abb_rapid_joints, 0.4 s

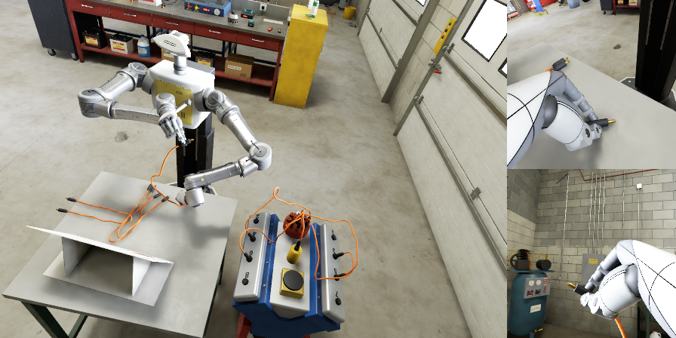R joints 96 15 -70 101 5 -66 120, 582 320 526, 44 75 -50, 72 4 70, 0, tips 17 40 133, 18 60 135, 7 48 68, -11 47 60. L joints 50 68 -67 110 115 -69 -56, 446 277 20, -32 10 -94, 21 98 3, 0, tips 17 -41 133, 18 -61 134, 7 -48 69, -11 -46 61. Torso joints 771. Base. Camera 1337 763 1200, -73 -16 -66, -34 93 14
T_ROB_R: MoveAbsJ [96.2,15.3,-70.0,100.6,4.9,-65.9,120.0], vmax, fine, tool0;
T_ROB_R: g_MoveTo 0.0;
T_ROB_R: Set_thumb [16.9,40.0,133.1];
T_ROB_R: Set_index [18.0,60.3,135.1];
T_ROB_R: Set_middle [7.2,48.5,67.9];
T_ROB_R: Set_ring [-10.7,47.1,60.1];
T_ROB_L: MoveAbsJ [50.0,68.3,-67.2,110.0,115.3,-68.9,-55.7], vmax, fine, tool0;
T_ROB_L: g_MoveTo 0.0;
T_ROB_L: Set_thumb [17.0,-40.5,132.8];
T_ROB_L: Set_index [18.2,-61.0,134.4];
T_ROB_L: Set_middle [7.2,-47.7,68.7];
T_ROB_L: Set_ring [-11.0,-45.6,60.7];
Set_torso [771.1];
Set_base [0.0,0.0,0.0];

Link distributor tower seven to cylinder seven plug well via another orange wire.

T_ROB_R: g_MoveTo 0.4;
T_ROB_R: Set_thumb [21.9,72.0,117.1];
T_ROB_R: Set_index [23.9,28.3,117.1];
T_ROB_R: Set_middle [7.2,47.9,68.2];
T_ROB_R: Set_ring [-10.7,46.5,60.2];
T_ROB_L: MoveAbsJ [51.5,70.0,-65.8,112.0,117.0,-70.3,-54.1], vmax, fine, tool0;
T_ROB_L: Set_thumb [19.9,-69.8,118.6];
T_ROB_L: Set_index [23.4,-30.1,117.8];
T_ROB_L: Set_middle [7.2,-48.5,67.5];
T_ROB_L: Set_ring [-11.0,-47.1,60.3];
Set_base [0.1,-0.1,0.0];
